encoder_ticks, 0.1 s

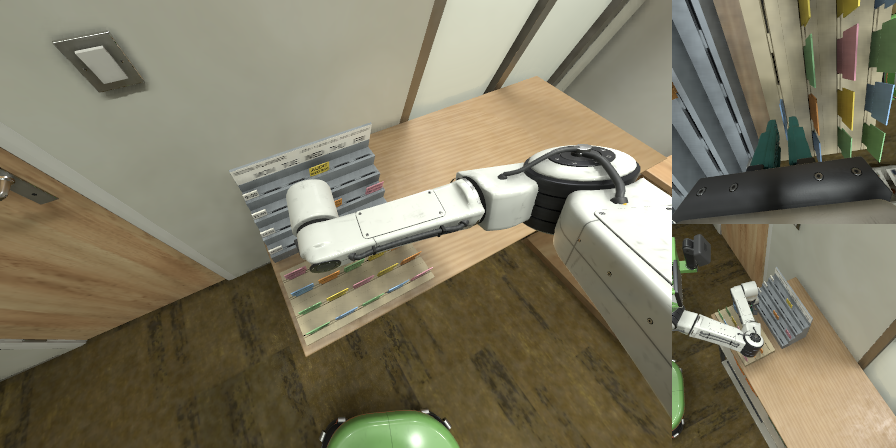R joints 26 71 -113 119 62 -80 -12, 701 214 63, 0 0 -100, -93 -37 0, 16. Torso joints 520. Base. Head -4 62. Camera 506 190 595, 47 -4 -88, -8 -100 0
2340,2858,762,3401,2754,1135,1909,16,520,0,0,2048,1999,2753

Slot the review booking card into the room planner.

2339,2850,754,3391,2745,1141,1905,16,520,0,0,2048,1998,2752
